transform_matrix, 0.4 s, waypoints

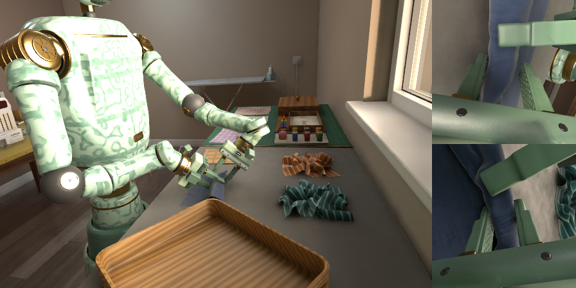R 416 -2 28, 70 35 -62, 64 8 77, 26. L 412 37 34, -59 -33 -74, -76 -9 64, 40. Base. Camera 670 -791 454, -28 90 -33, 96 27 -8
right matrix: -0.318 0.636 0.703 0.416 0.934 0.083 0.348 -0.002 0.163 0.767 -0.620 0.028; gripper: 0.026
left matrix: 0.279 -0.759 -0.588 0.412 -0.939 -0.087 -0.332 0.037 0.201 0.645 -0.738 0.034; gripper: 0.040
base: 0.000 0.000 0.000

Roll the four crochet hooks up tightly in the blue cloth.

right matrix: -0.318 0.636 0.703 0.416 0.934 0.083 0.348 -0.002 0.164 0.767 -0.621 0.028; gripper: 0.025
left matrix: 0.279 -0.759 -0.588 0.412 -0.939 -0.087 -0.333 0.028 0.201 0.645 -0.737 0.034
